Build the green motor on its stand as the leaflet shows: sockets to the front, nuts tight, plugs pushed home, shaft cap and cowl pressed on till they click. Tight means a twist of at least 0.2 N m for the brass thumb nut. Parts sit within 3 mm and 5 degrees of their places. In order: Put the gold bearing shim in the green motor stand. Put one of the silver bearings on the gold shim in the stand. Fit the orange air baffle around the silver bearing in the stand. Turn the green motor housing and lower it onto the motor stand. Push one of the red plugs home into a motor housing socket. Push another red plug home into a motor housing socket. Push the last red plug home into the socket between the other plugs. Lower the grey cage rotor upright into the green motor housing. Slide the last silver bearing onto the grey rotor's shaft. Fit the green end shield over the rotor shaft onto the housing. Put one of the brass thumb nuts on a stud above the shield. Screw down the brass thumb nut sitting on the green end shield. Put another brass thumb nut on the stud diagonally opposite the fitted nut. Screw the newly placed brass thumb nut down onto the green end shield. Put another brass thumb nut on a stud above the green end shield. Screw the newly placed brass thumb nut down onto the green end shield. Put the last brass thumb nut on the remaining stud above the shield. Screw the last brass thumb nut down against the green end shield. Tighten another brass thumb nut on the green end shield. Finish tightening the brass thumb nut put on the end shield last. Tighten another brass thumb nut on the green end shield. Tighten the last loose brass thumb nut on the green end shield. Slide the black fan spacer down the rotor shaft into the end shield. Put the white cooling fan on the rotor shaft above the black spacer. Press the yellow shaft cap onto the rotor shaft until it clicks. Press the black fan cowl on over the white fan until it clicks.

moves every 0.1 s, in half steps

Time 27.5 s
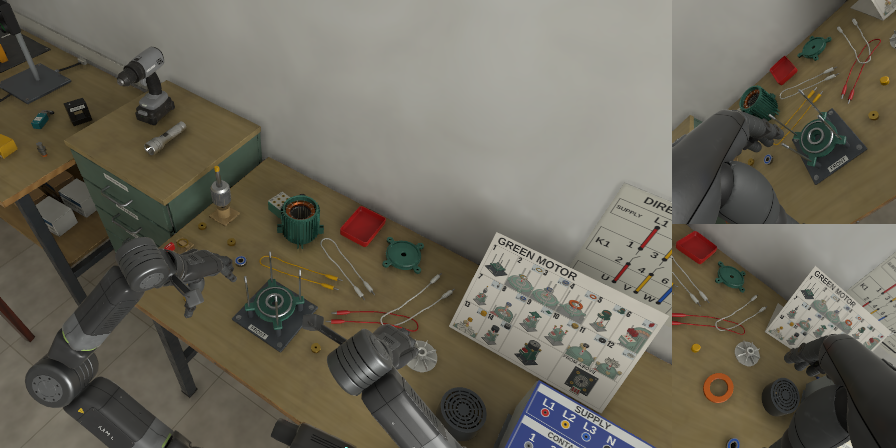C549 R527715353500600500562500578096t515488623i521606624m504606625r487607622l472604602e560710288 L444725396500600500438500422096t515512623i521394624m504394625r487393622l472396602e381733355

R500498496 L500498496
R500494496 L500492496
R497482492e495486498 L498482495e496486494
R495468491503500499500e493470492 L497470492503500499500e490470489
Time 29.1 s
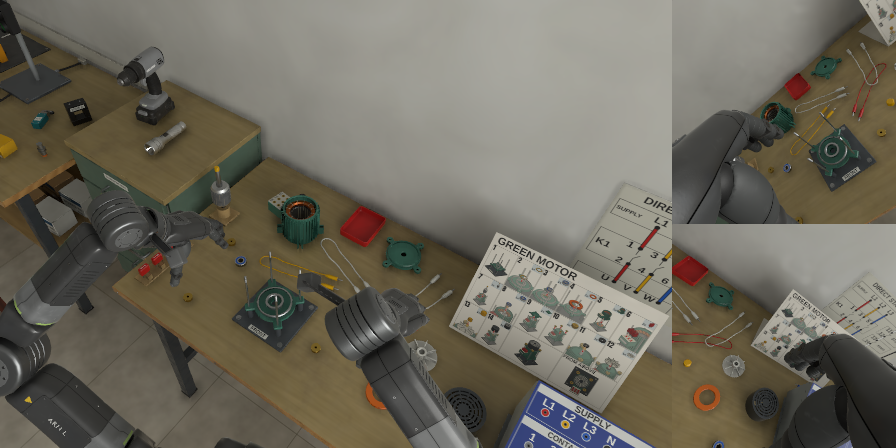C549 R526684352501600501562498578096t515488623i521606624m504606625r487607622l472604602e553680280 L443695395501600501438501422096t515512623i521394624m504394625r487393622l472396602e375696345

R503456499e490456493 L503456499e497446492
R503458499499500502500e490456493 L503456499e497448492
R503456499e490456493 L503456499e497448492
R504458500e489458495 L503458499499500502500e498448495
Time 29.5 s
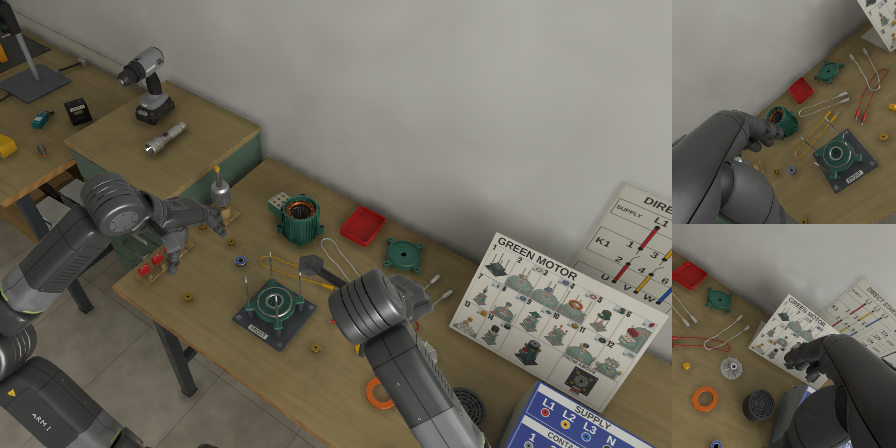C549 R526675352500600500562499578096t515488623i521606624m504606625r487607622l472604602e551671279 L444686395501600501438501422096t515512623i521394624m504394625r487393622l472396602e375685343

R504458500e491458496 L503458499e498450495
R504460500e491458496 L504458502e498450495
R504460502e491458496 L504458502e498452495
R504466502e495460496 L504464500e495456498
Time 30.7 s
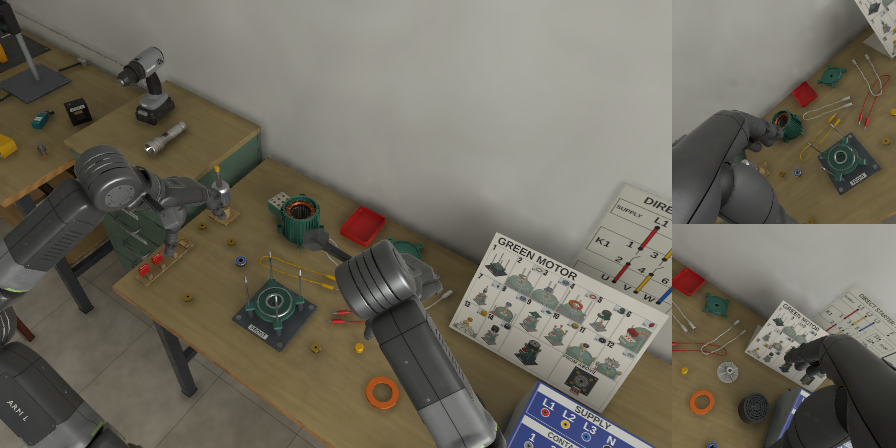C549 R527665353500600500562500578096t515488623i521606624m504606625r487607622l472604602e550658277 L444675396500600500438500422096t515512623i521394624m504394625r487393622l472396602e374669342

B501508501
B502516502
B504524503
B505532504
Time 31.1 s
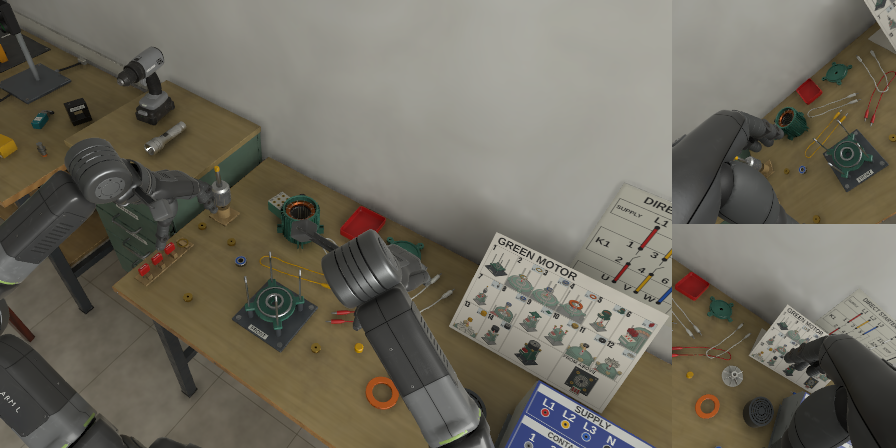C549 R522665358500600500562500578096t515488623i521606624m504606625r487607622l472604602e545658282 L439675401500600500438500421096t515512623i521394624m504394625r487393622l472396602e369669346

B506540504
B506547505
B507551506
B507554506
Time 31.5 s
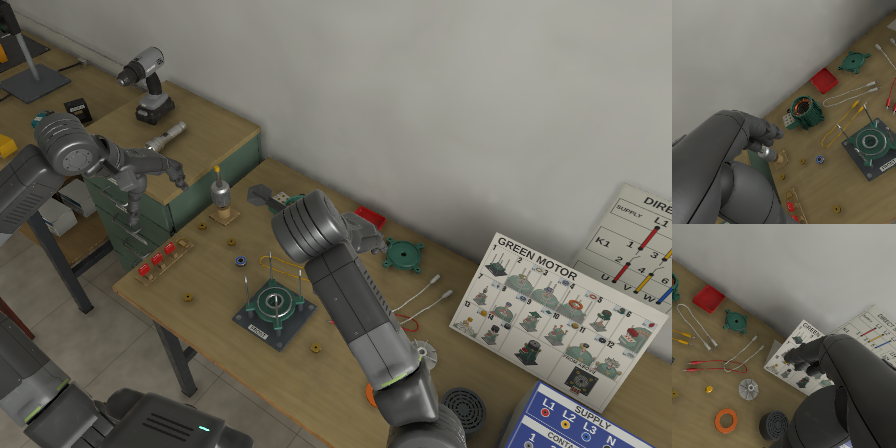C549 R505665374500600500561500580096t515488623i521606624m504606625r487607622l472604602e532658297 L422675416500600500439500420096t515512623i521394624m504394625r487393622l472396602e355669358

B508558506
B508560506
B508560507
B508558507
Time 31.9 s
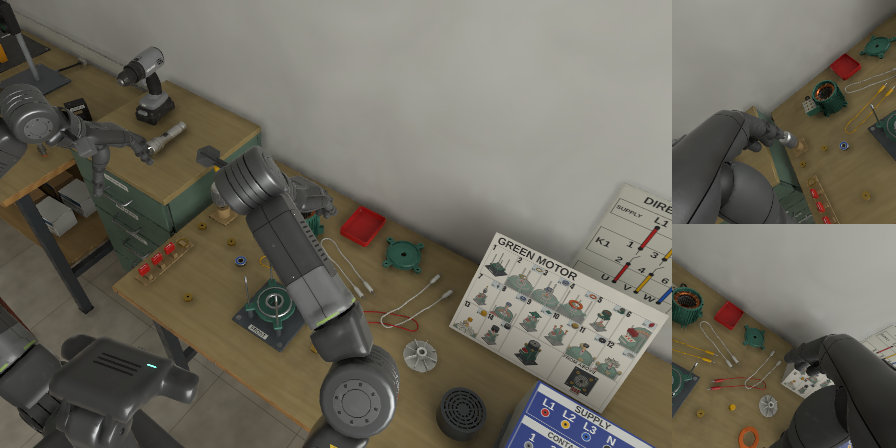C549 R485665394500600500559500581096t515488623i521606624m504606625r487607622l472604602e514658316 L401676434500600500441500419096t515512623i521394624m504394625r487393622l472396602e336669374

B508556506
B507552506
B506547505
B506542505
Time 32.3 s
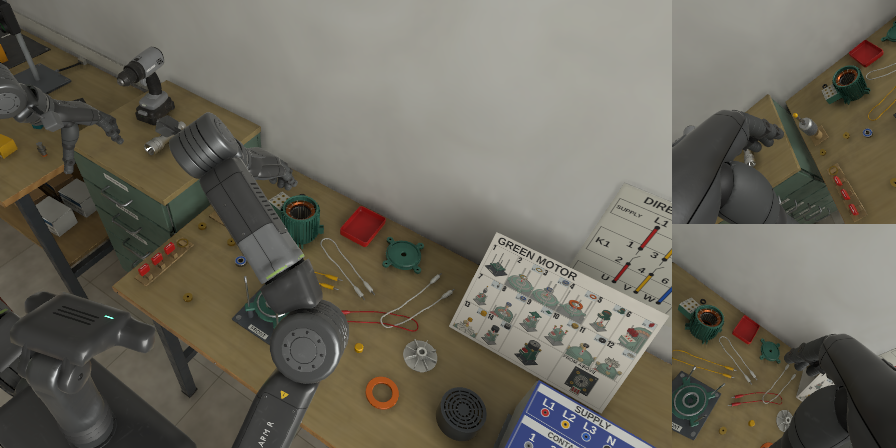C549 R468665410500600500558500582096t515488623i521606624m504606625r487607622l472604602e498658333 L383675448500600500442500418096t515512623i521394624m504394625r487393622l472396602e318669388

B505536504
B504528503
B503519502
B501510501
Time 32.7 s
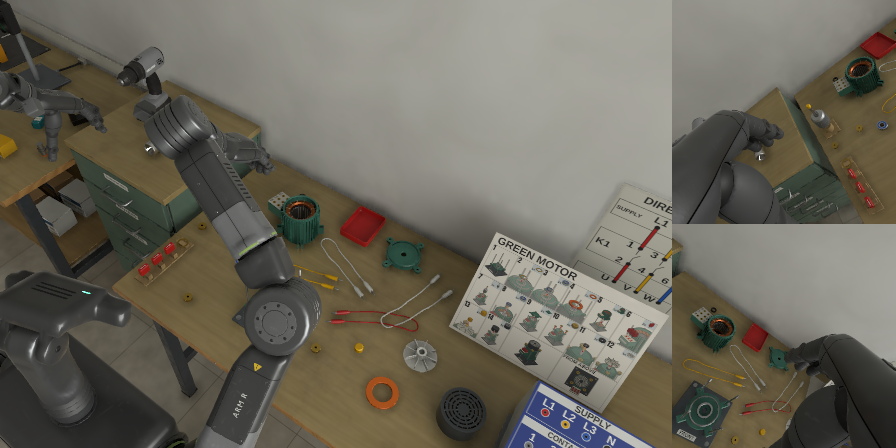C549 R459665418500600500557500582096t515488623i521606624m504606625r487607622l472604602e488658342 L374676455501600500443500418096t515512623i521394624m504394625r487393622l472396602e309669396

hold
hold
hold
hold
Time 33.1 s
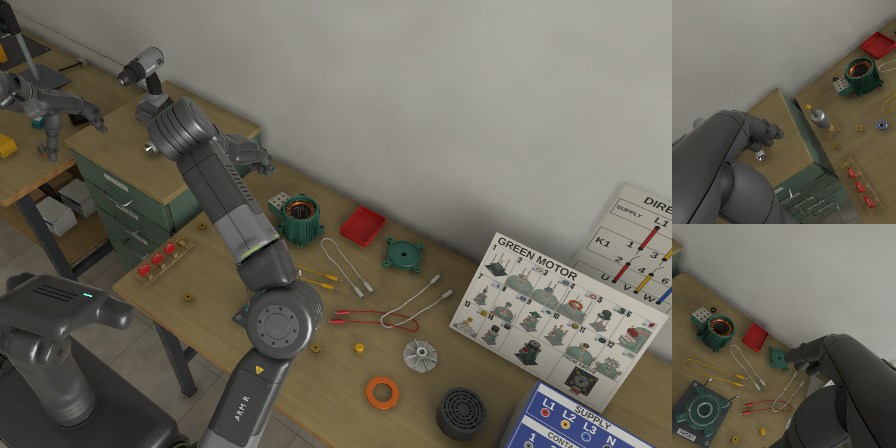C549 R460665417499600500557500582096t515488623i521606624m504606625r487607622l472604602e488658343 L375675454500600500443500418096t515512623i521394624m504394625r487393622l472396602e308669396

hold
hold
R501498498501500503500 L503498497
R499500497503500508500
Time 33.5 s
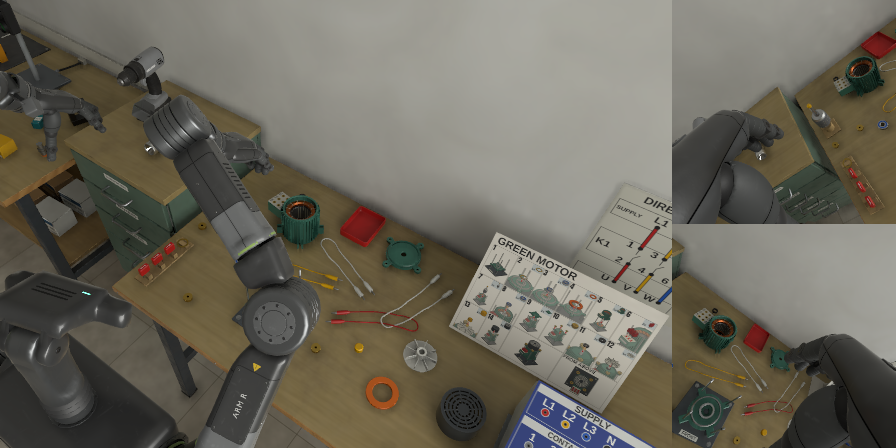C549 R459665418499600500557500582096t515488623i521606624m504606625r487607622l472604602e487658343 L374675455500600500443500418096t515512623i521394624m504394625r487393622l472396602e308669396

R493502501503498512500e504500495
R485504504506498516500
R477502507508500521500e505498494
R470502508506500529500e509498491
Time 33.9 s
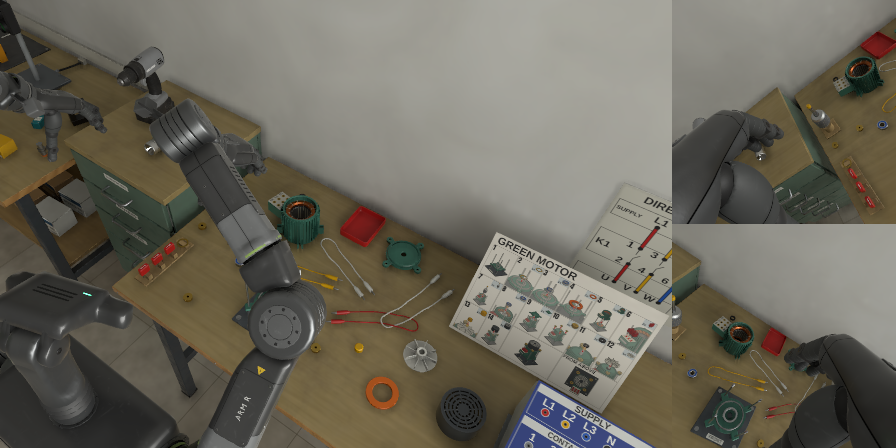C549 R455666419485599504556505583096t515488623i521606624m504606625r487607622l472604602e489658342 L374675455500600500443500418096t515512623i521394624m504394625r487393622l472396602e308669396

R465500508506500536500e509498489
R460498506508500541500e514500489
R454496504509502548500e517502486
R449490501506504555500e518500484
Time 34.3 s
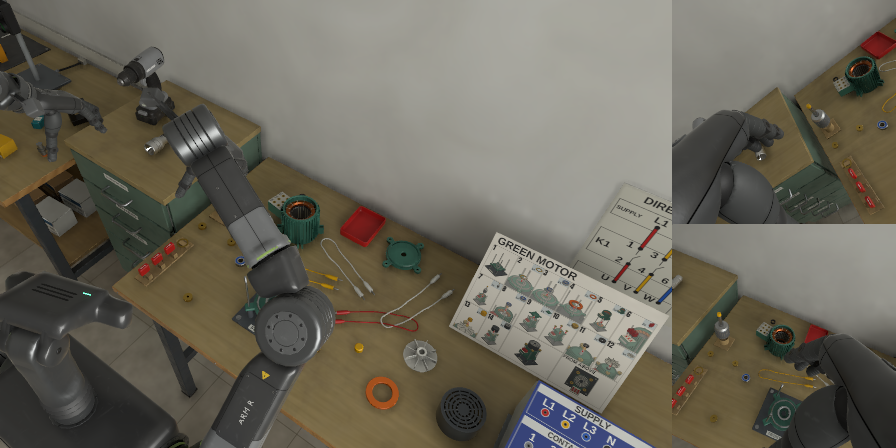C549 R444666421456589509553518583096t515488623i521606624m504606625r487607622l472604602e492658340 L374675455500600500443500418096t515512623i521394624m504394625r487393622l472396602e308669396

R446482502502506563500e518500484
R445472499502510569500e521502483
R447464496497512575500e522504479 L501498498
R454452495491514582500e523504478
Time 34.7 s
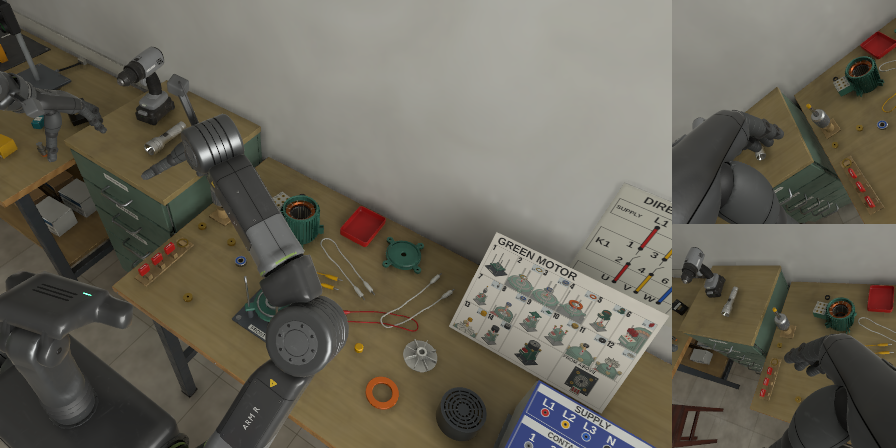C549 R431658421419557513543544579096t515488623i521606624m504606625r487607622l472604602e496658336 L374675455500600500443500418096t515512623i521394624m504394625r487393622l472396602e308669396

R462438496488518589500e525502478
R475430497481522595500e526504477
R491422500476524601500e527506475
R513416506469526607500e528508473
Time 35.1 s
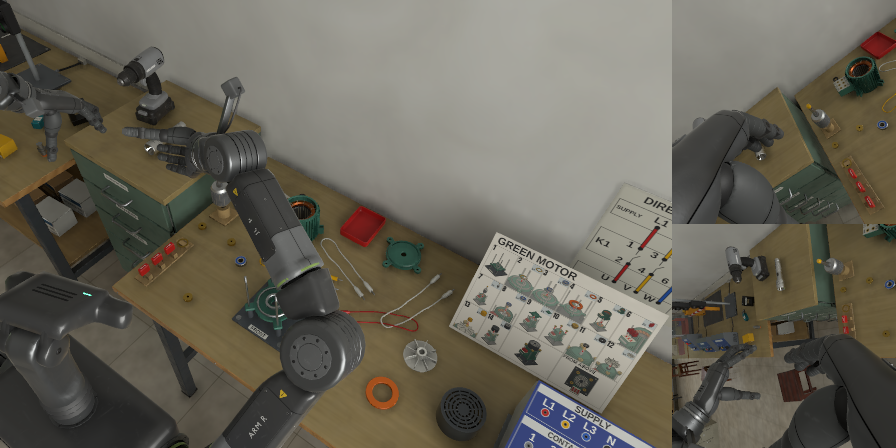C549 R425641422403496524513575565096t515488623i521606624m504606625r487607622l472604602e501659331 L374675455500600500443500418096t515512623i521394624m504394625r487393622l472396602e308669396

R536414512464526609500e528508473
R562416519460528613500e528508471
R584428523456528616500e527510469
R606444528453528619500e527510469
